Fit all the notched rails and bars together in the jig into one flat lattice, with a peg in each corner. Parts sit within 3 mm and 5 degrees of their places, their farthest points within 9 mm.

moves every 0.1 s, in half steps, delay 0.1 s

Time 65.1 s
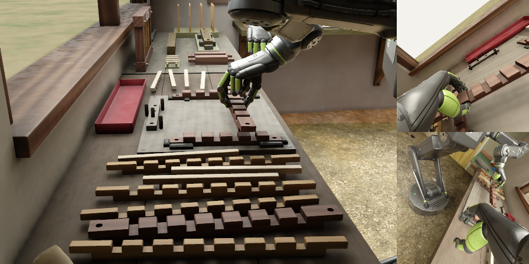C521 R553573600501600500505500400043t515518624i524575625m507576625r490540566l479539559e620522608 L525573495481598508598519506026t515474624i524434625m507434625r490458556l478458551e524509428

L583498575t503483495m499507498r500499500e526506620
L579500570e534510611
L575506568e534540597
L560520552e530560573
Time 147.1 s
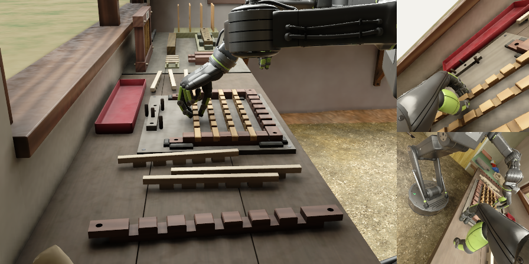C521 R553573600501600500505500400043t515518624i524575625m507576625r490540566l479539559e619522608 L498588518499600503600501502012t515467625i524440625m505440626r489457556l478458551e525525441

L502494497t500520499i500480500m500480499r501503504l501502505
L500482496t500516500i500485500m501484500r500501505l501501503
L500468493t500509500m502491500r500501503l501502505
L503448483500504500500t500505500r500499504l500500503
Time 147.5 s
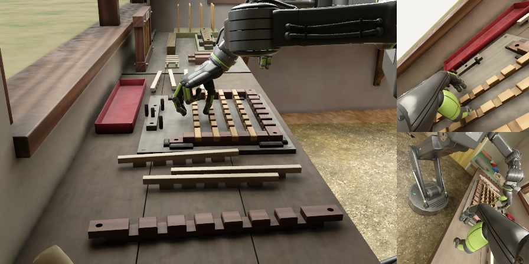C521 R553573600501600500504500400043t515518624i524575625m507576625r490540566l479539559e620522608 L498585518498600503600502502045t515482624i524422626m505422625r490459560l478459554e525524441

L505436465500512500500r500499504
L505446435500522500500r500499503l501500502
L507472405498530499500t500500501r500500502l501500501e496478386
L508488389499536497500t500499500l500500501e506484369
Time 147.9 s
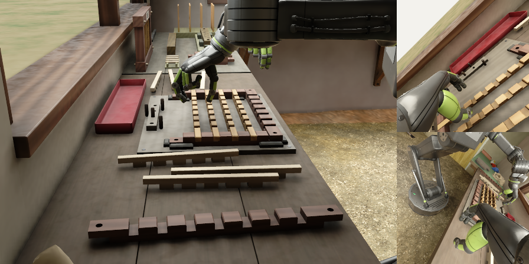C521 R553573600501600500504500400043t515518624i524575625m507576625r490540566l479539559e620522608 L499575508498600503599502490049t515485624i524422626m506422625r490458564l478460558e524519430

L509496388499538497500t500499500r500501501l500500501e519492363
L509500388498538499500r500501501e532502362
L508496389498538499500e546498362
L506498388499538497500r500501501l501501501e559496372
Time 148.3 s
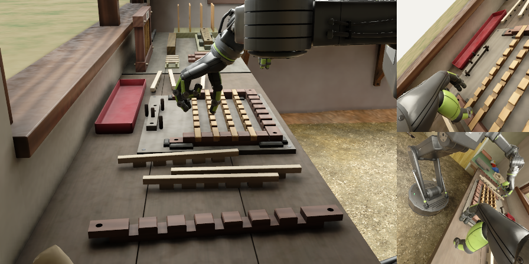C521 R553573600501600500504500400043t515518624i524575625m507576625r490540566l479539559e620522608 L501573484499600502593502463048t515485624i524422626m506422625r490459565l478460559e528517400

L509502388499538497500e571500379
L509494388500538500500
L507498387498538499500
L507498387498538499500
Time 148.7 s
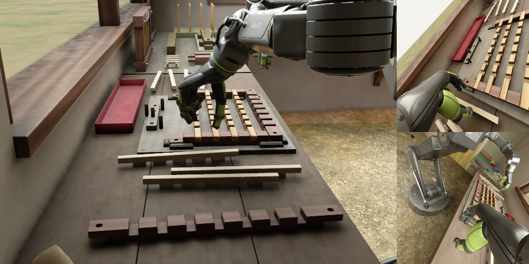C521 R553573600501600500505500400043t515518624i524575625m507576625r490540566l479539559e620523608 L503574461500600502578501438048t515485624i524422626m506422625r490460566l479461560e543517374

L506498386500538500500
L507498387500540500500
L508500389497540501500e573502456
L509500388497540501500
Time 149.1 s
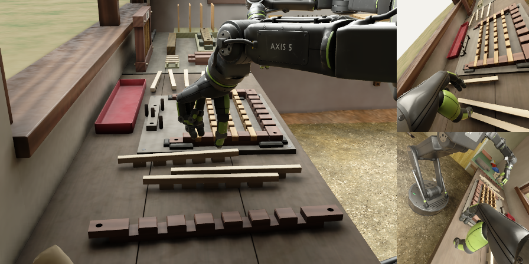C521 R553573600501600500505500400043t515518624i524575625m507576625r490540566l479539559e620523608 L505573436501600502558501419048t515485624i524422626m506422625r490460566l479461560e562519358

L508500389498540499500
L510502390498540499500
L509500392497538501500
L509508402497534501500
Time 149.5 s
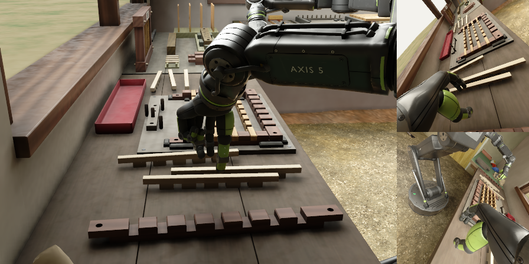C521 R553573600501600500505500400043t515518624i524575625m507576625r490540566l479539559e619522608 L506574413501600501533501406048t515485624i524422626m506422625r490460566l479461560e575519352

L509518414500532500500
L506532438500524500500
L504540460497514501500
L503538480497508501500
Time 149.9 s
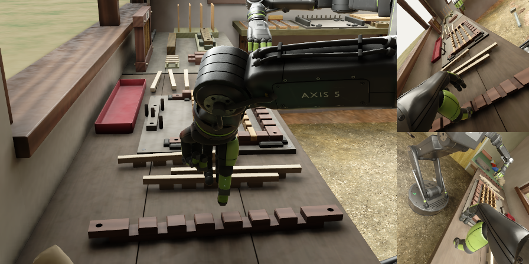C521 R553573600501600500504500400043t515518624i524575625m507576625r490540566l479539559e619522608 L508579397500600501514501401048t515485624i524422626m506422625r490460566l479461560e578520351

L503528492
L503514499
L502504501
hold
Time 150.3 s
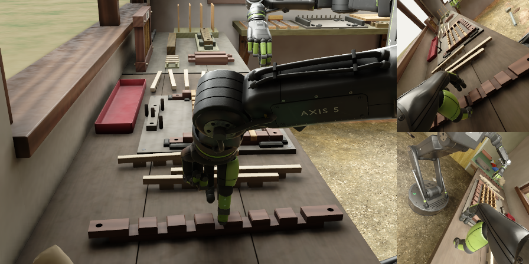C521 R553573600501600500505500400043t515518624i524575625m507576625r490540566l479539559e619522608 L508584395500600500511500401048t515485624i524422626m506422625r490460566l479461560e577520351

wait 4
L503496502
L502496504
hold
hold
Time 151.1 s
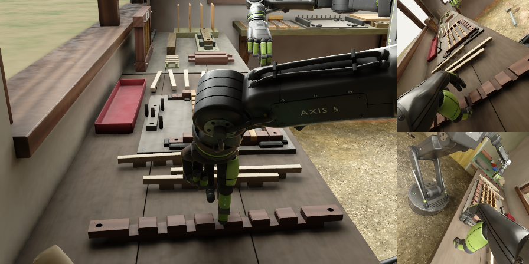C521 R553573600501600500504500400043t515518624i524575625m507576625r490540566l479539559e619522608 L508584395500600500511500401048t515485624i524422626m506422625r490460566l479461560e577520351

hold
L501514498t500495500i500505500m500505500
L499528497
L499532497
L502526497t500492499i499504499m500504499r500500499l500500499
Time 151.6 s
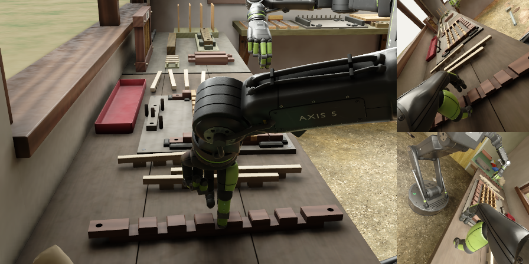C521 R553573600501600500504500400043t515518624i524575625m507576625r490540566l479539559e619522608 L508587395500600500511500401041t515481624i524425626m506425625r490460566l479461560e576520352

L503518499t500499500i500501500m500501500r500499500l500500499
L502508501t500495499i500504499m500504499r500500499
Lt500503500i500499500m500499500r500500501l500500501
hold
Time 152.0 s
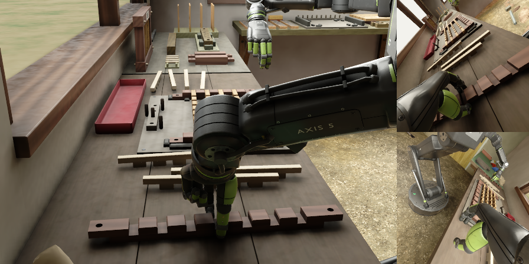C521 R553573600501600500504500400043t515518624i524575625m507576625r490540566l479539559e619522608 L507592395500600500511500401034t515477624i524428625m506428625r490460566l479461559e574521352

L503498499t500503501
hold
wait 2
Lt500494500i500504501m500504501
hold
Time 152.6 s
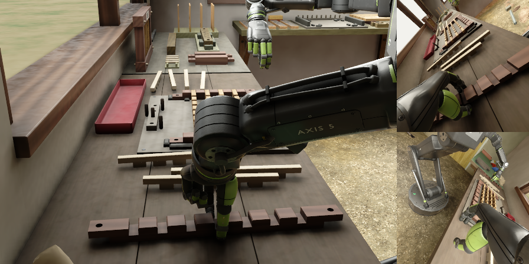C521 R553573600501600500504500400043t515518624i524575625m507576625r490540566l479539559e619522608 L508592395500600500511500401037t515479625i523427625m506427625r490460567l479461560e575521352

Lt500494500i500505500m500505500
Lt500499500i500507500m500506500
Li500507500m500503500
Lt500495499i500503499m500502499r500500499l500500499
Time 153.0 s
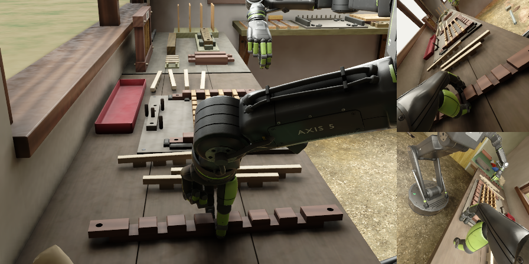C521 R553573600501600500504500400043t515518624i524575625m507576625r490540566l479539559e619522608 L508592395500600500511500401028t515475625i524432626m506432626r490460567l479461560e575521352

Lt501486497i499503498m500503498r500500497l501500498
Lt502479494i499505497m500506497l501500497
L500490500i499508497m500507497r500500497
L502476501i499510498m500509497r500500497l501500497
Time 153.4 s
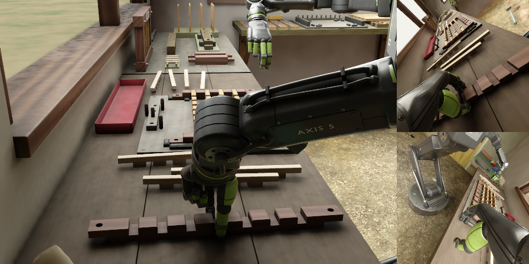C521 R553573600501600500504500400043t515518624i524575625m507576625r490540566l479539559e619522608 L508592395500600500511500401026t515473624i524433625m506433625r490460564l479461558e575521352

L501454503r500500497
L501432506500498500500r500500497l501500498
L497422524500492500500r500500497l500500498
L491432556500482500500
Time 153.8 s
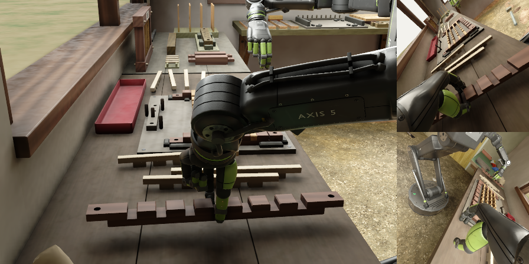C521 R553573600501600500505500400043t515518624i524575625m507576625r490540566l479539559e619522608 L507583395500600500512500401025t515473624i524433626m507433625r490460561l479461555e576520351

L486454586500472500500r500499497l500500498
L484478605500466500500
L483494614500462500500
L483498614500460500500r499499499l500499499
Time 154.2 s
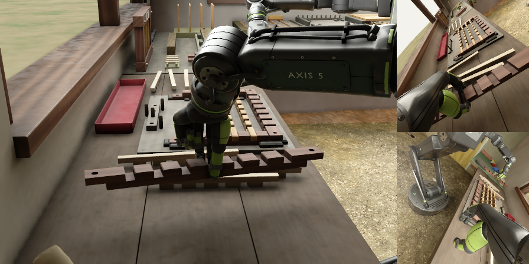C521 R553573600501600500504500400043t515518624i524575625m507576625r490540566l479539559e619522608 L504574411501600499530499404025t515473624i524433626m507433625r491460558l479461553e573519352

Re499500502 L484496613500462500500e441490529
L484496613502462501500e434488541
L482496612502462501500r500499499l500499499e426486550
L484500613500460500500e418488564
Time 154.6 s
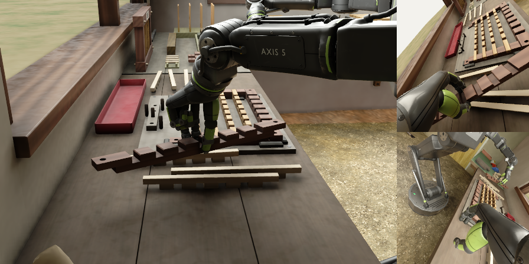C521 R553573600501600500505500400043t515518624i524575625m507576625r490540566l479539559e619522608 L500574436501600499555499417025t515473624i524433626m507433625r490459557l479460552e561518359

L483496614500460500500e415484576
L484496613502460501500
L483496610502460501500
L483498610500460500500
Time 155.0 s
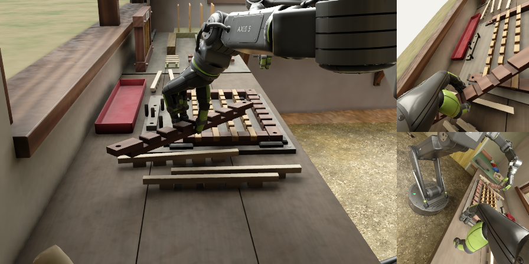C521 R553573600501600500505500400043t515518624i524575625m507576625r490540566l479539559e620523608 L496574460502600499577498436025t515473624i524433626m507433625r490458556l478459551e543515374

L480498610499460502500
L482496612501462503500e445492626
L483496610502462501500
L483496610502462501500
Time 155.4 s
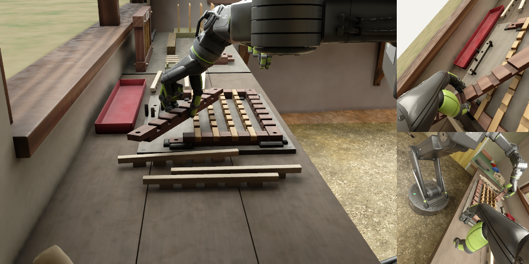C521 R553573600501600500505500400043t515518624i524575625m507576625r490540566l479539559e620523608 L491575484502600499592498460025t515473624i524433626m507433625r490458556l478459551e528514399

L482498609502462501500
L483498607502462501500e494506645
L486502595500466500500e507504632
L487512581501472503500
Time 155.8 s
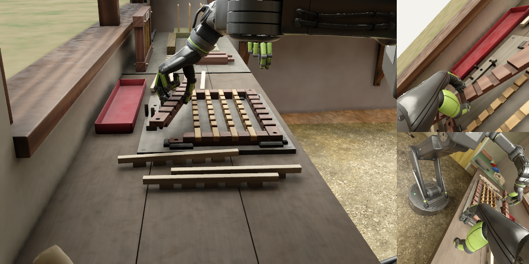C521 R553573600501600500504500400043t515518624i524575625m507576625r490540566l479539559e620523608 L487575508503600500599497488025t515473624i524433626m507433625r490458556l478459551e524515429

L492518559501480503500
L496522533502488501500
L498518511
hold
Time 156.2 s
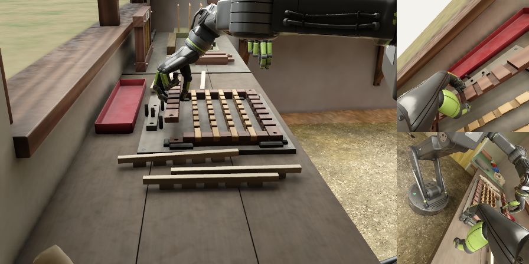C521 R553573600501600500505500400043t515518624i524575625m507576625r490540566l479539559e620523608 L485579522503600500600497504025t515473624i524433626m507433625r490458556l478459551e526519447

hold
hold
hold
hold
hold
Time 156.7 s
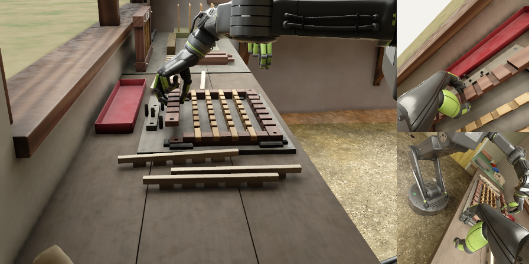C521 R553573600501600500504500400043t515518624i524575625m507576625r490540566l479539559e620523608 L484581522502600501600498504025t515473624i524433626m507433625r490458556l478459551e526520448

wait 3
L500498496
L501498494
hold
L502496497
hold
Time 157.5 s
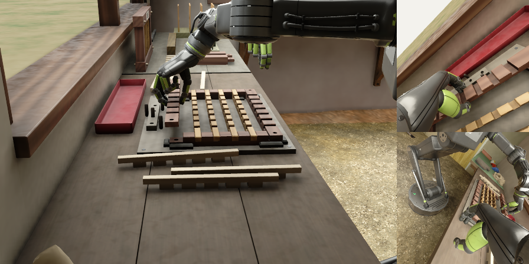C521 R553573600501600500505500400043t515518624i524575625m507576625r490540566l479539559e620523608 L484581522502600501600498504025t515473624i524433626m507433625r490458556l478459551e526520447

L501496498500498500500
L503504499501498503500
L503512499500498504500
L503520499
L503524499
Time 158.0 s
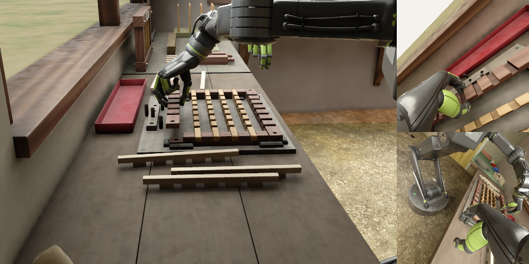C521 R553573600501600500505500400043t515518624i524575625m507576625r490540566l479539559e620523608 L484582522501600501600499505025t515473624i524433626m507433625r490458556l478459551e527521448

L502526497
L502522497
L502512497
hold
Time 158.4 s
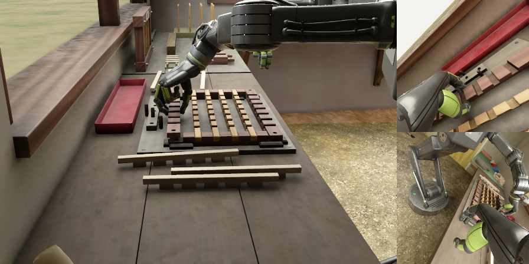C521 R553573600501600500504500400043t515518624i524575625m507576625r490540566l479539559e620523608 L485588522501600500600499505025t515473624i524433626m507433625r490458556l478459551e527524449

Lt503483496i499510497r500499499l500499500
hold
hold
L502502501t502481495i498511497m499509497
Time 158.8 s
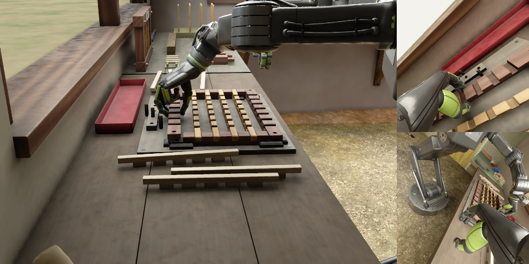C521 R553573600501600500504500400043t515518624i524575625m507576625r490540566l479539559e620523608 L485589522500600500600500505025t516473624i524433626m507433625r490457556l478458551e527524449

L501504503t502480494
L502508504
L503512502e504504509
L503510502e504500509
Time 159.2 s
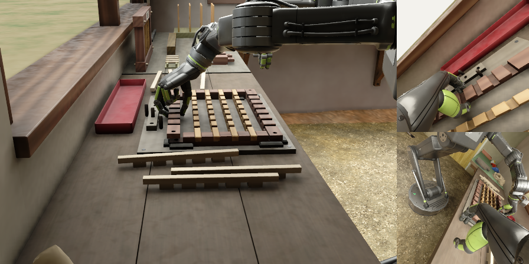C521 R553573600501600500505500400043t515518624i524575625m507576625r490540566l479539559e620523608 L485589523501600500600499506025t515473624i523433626m506433625r490457556l478458551e527525450

hold
hold
hold
hold
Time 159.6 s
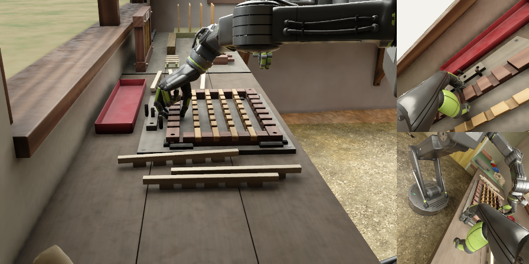C521 R553573600501600500505500400043t515518624i524575625m507576625r490540566l479539559e620522608 L485590523500600500600500506025t514473624i523433626m506433625r490457556l478458551e527524450

L510502499t505476492i499512496m500511495
L515500498500500500500t506471489i498516495m499514494
L520502498t506471489m499516494
L521502501i498518494
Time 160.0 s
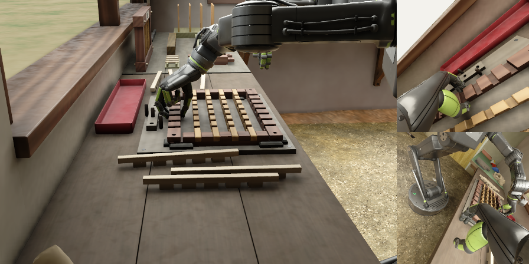C521 R553573600501600500505500400043t515518624i524575625m507576625r490540566l479539559e620522608 L485590522500600500600500506024t515471624i523432626m506432625r490457556l478458551e527524450

L519502500t504473490i498519494m500517493
hold
hold
hold
hold
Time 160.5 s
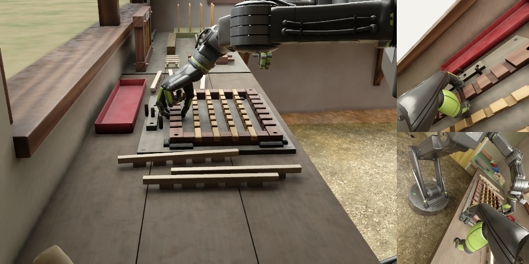C521 R553573600501600500504500400043t515518624i524575625m507576625r490540566l479539559e620522608 L486590522499600500600501506024t516469624i524431626m507430626r490457556l478458551e527524449

L512500500500500500500t504471488i497523492m499521491
L513500499t504470488
L520500498500500500500t504470487
L524502499m498521491
hold
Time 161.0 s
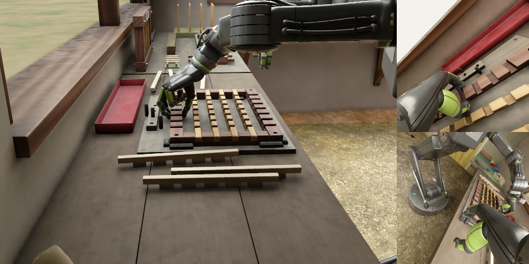C521 R553573600501600500504500400043t515518624i524575625m507576625r490540566l479539559e620522608 L487590522498600500600502507024t516470624i523431626m507431626r490457556l478458551e527524449

L517502499
hold
hold
hold
L508500498t502485495i499513497m500512496
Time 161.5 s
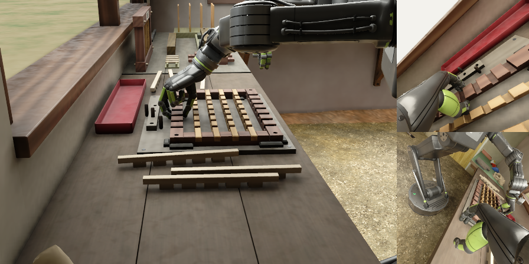C521 R553573600501600500505500400043t515518624i524575625m507576625r490540566l479539559e620522608 L488590522498600500600502507024t515469623i523430626m506430626r490457556l478458551e527524449

L504496498500500500500t500501500i500501500m500501500
L504496498t500502500i500498500m500498500
Lt500503500i500496500m500496500
Lt500503500
